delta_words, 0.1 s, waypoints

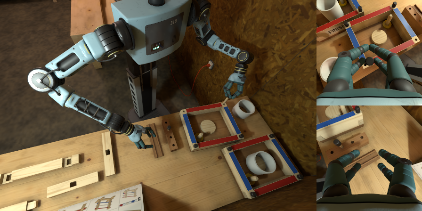R -15 756 223, 69 71 -16, -24 1 -97, 41, tips 18 -29 131, 19 28 131, -19 29 131, -19 -29 132. L 458 694 479, -16 75 -64, -97 0 24, 0, tips 19 6 131, 19 -7 131, -19 -16 131, -19 18 131. Base. Camera 906, 3 86 50, 100 -4 0

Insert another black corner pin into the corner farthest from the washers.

R right 0 close 1t500500500i500500500m500501500r500500500 L right 18 down 25 away 6 ccw 1 tipright 1t500497499i500503498m500505498r500495498 B500500500
